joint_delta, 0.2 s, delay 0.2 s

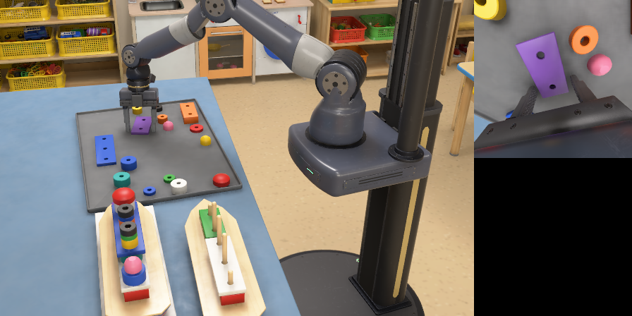R joints 43 69 50 10 65 63, 521 -378 19, 6 16 -98, -94 35 0, 68. Torso joints 517. Base. Camera 794 1232 865, -29 -81 -51, -94 34 0

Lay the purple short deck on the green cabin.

R499500502501496503474 B500500500
